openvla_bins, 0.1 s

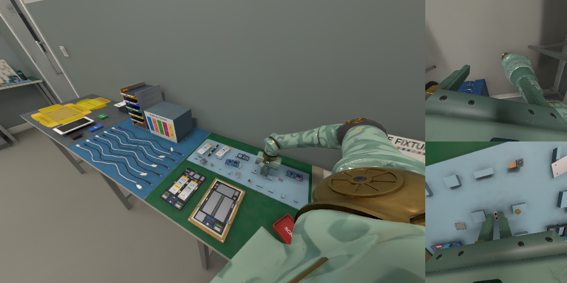R 279 171 769, 0 78 62, -87 -30 39, 13. L -481 362 135, 0 78 62, 79 -39 48, 110. Base. Camera 1529, 0 -78 -62

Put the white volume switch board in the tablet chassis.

128 128 128 128 128 128 30 128 128 128 128 128 128 255 128 128 128
